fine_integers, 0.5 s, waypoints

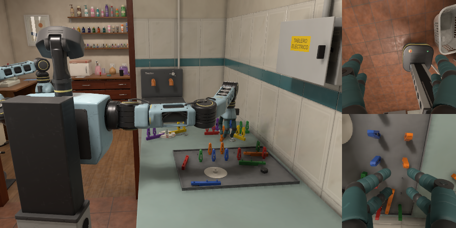R 390 -629 121, 1 2 -100, 96 27 1, 25, tips 19 -20 131, 19 21 131, -19 20 131, -19 -20 131. L 406 283 226, 0 0 -100, 0 -100 0, 112, tips 19 66 131, 19 -66 131, -19 -66 131, -19 66 131. Base. Camera -861 -482 582, 95 9 -28, 10 -100 -1
38994,-62875,12116,-19008,-24957,-322,2485,1857,-2022,13087,1857,2083,13122,-1857,2031,13080,-1857,-1994,13084,40595,28251,22583,31402,5,-4,11170,1858,6611,13104,1857,-6609,13104,-1857,-6608,13104,-1857,6615,13101,0,0,0

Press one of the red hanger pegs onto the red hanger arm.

34329,-70647,10774,-19912,-24275,19,2493,1857,-2017,13090,1857,2132,13048,-1857,2010,13088,-1857,-1956,13077,40623,28303,22559,31401,1,-2,11170,1858,6611,13104,1857,-6609,13104,-1857,-6608,13104,-1857,6615,13101,24,2,-1
